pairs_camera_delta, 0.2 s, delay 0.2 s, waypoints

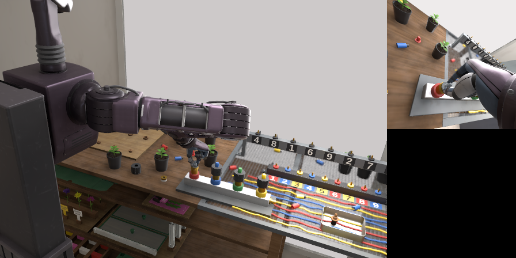R 7 120 1240, -5 89 45, 75 -27 60, 4, tips 13 27 104, 13 50 105, 5 37 55, -9 35 48, -18 35 44. Base. Camera 773, 5 -89 -45

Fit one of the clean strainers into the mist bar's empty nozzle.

position x=+0 y=+0 z=+0 rotation rx=-0.1 ry=-0.3 rz=-0.2 grip=+17 thumb thumb_x=+0 thumb_y=-12 thumb_z=+0 index index_x=+0 index_y=+13 index_z=+0 middle middle_x=+0 middle_y=-1 middle_z=+4 ring ring_x=+0 ring_y=-1 ring_z=+2 little little_x=+0 little_y=-1 little_z=+3 | base forward=+0 left=+0 turn_left=+0.1
